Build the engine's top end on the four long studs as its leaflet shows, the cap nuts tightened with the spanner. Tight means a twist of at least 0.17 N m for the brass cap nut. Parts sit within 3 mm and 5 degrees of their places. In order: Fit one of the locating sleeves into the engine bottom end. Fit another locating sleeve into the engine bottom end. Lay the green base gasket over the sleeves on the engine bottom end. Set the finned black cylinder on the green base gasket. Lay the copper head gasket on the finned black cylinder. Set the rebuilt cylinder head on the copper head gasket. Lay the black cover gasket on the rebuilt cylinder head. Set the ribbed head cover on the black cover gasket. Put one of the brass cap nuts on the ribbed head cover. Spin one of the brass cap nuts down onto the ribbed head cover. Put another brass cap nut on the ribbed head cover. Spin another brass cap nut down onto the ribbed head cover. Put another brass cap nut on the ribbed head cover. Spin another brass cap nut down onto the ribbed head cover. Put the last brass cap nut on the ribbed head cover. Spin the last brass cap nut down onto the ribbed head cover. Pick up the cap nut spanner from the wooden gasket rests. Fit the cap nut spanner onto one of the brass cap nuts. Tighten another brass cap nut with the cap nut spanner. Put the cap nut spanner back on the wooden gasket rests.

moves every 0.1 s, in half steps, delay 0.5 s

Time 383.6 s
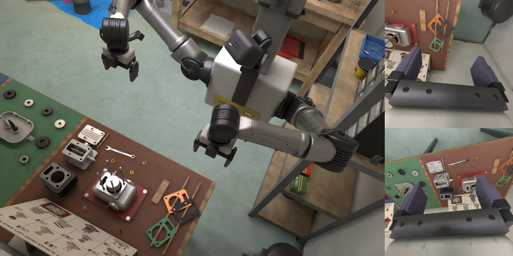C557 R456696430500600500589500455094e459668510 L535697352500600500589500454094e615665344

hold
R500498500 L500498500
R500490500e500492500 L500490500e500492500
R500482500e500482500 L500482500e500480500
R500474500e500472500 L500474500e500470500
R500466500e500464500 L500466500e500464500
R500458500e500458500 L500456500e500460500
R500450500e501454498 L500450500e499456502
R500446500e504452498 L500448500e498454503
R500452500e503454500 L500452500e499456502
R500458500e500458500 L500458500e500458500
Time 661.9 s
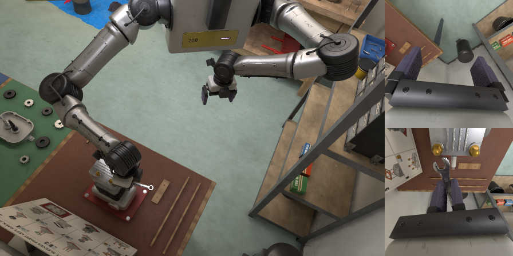C557 R470730339498600501527500596012e414690397 L545713421500600500598500521094e612627396

R497500510500482500500
R496500509500484500500
R496500502
R494500498
R492500497
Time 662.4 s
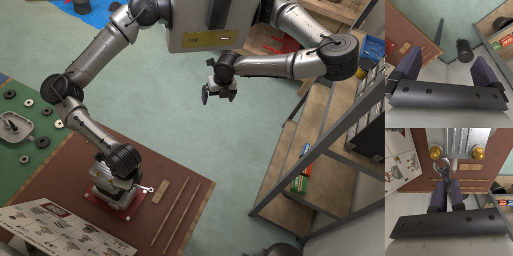C557 R470732339499600500526500597012e414690398 L545713421500600500598500521094e613627396

R488500499
R487500498500502500500
R489500494500514500500
R493500490500528500500
R495500486500538500500
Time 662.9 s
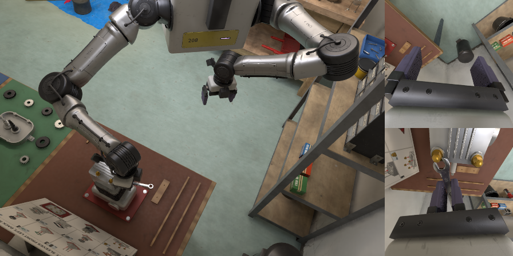C557 R469732340499600500517500599012e412689399 L545713421500600500598500521094e613627396

R493500482500544500500
R490500483500546500500
R490500483499548502500
R488500483499548502500
R486500485499548502500e502498497
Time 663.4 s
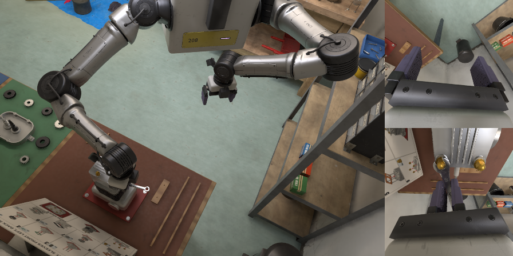C557 R466732338499600500530500595012e412689399 L545713420500600500598500521094e613627396

R485500486499546502500
R484500488500546500500
R487500490500538500500
R489500494499528502500
R492500497499516502500
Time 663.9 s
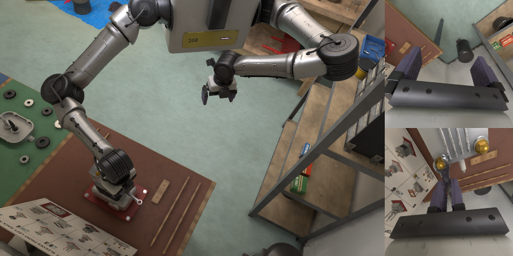C557 R464732334499600501568500574012e414691398 L545713421500600500598500521094e613627396

hold
hold
R503500500500494500500
R508498499500486500500
R516496492500486500500
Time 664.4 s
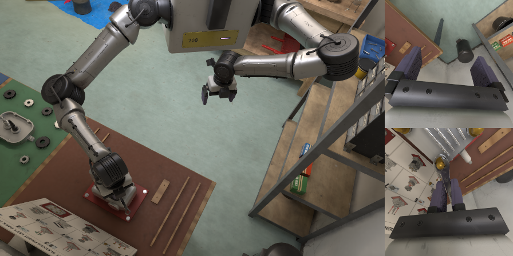C557 R461732332500600501588500548012e414691398 L545713421500600500598500521094e613627396

R519492484
R516476489
R510458503500492500500
R514456531500470500500
R527466555500446500500
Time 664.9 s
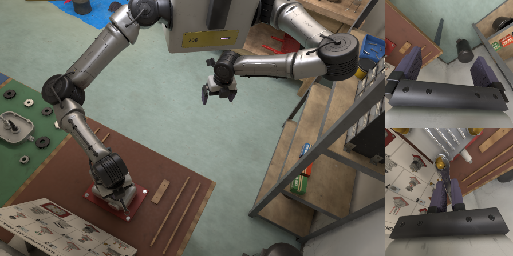C557 R462732331499600501585500552012e416691397 L545713421500600500598500521094e612627396

R538482573500428500500
R543496579500422500500
R537520570500432500500
R528542553503450500500
R514548528503472500500
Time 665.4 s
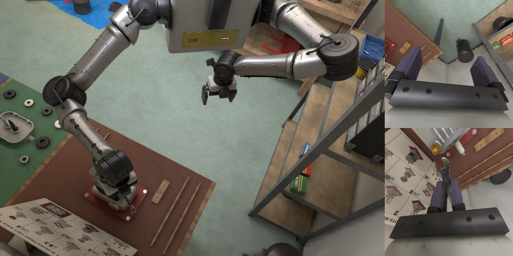C557 R467724334499600500576500565012e415688396 L545713420500600500598500521094e613627396

R506540509
R500522500500498500500
R500508500
hold
hold
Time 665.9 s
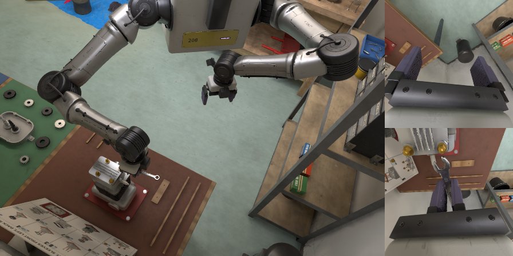C557 R476728351499600500529500596012e412690400 L545713421500600500598500521094e613627396

R499498504500492500500
R498498509500484500500
R500500510500482500500
R501500508500486500500
R501500506500492500500
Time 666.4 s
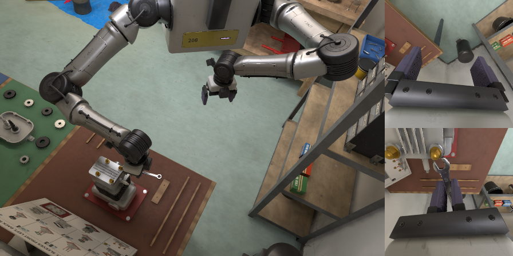C557 R476732351499600500527500596012e412691401 L545713421500600500598500521094e613627396

R499500502
R496500499
R495498496
R492498497
R492500497
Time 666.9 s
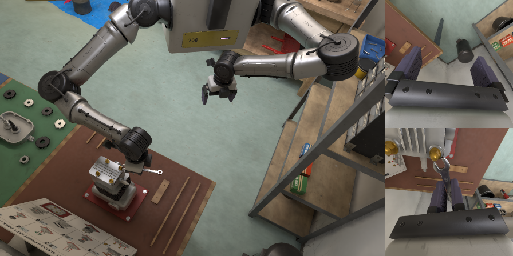C557 R476732353499600500515500599012e411691401 L545713421500600500598500521094e613627396

R488500499
R487500498500502500500
R490500493500514500500
R494500488500528500500
R495500484500540500500
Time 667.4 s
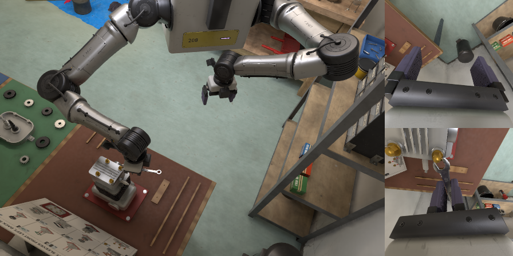C557 R474732353499600500514500599012e410690402 L545713421500600500598500521094e613627396

R493500482500546500500
R492500481500548500500
R490500483500548500500
R489500484499548502500
R486500485499548502500
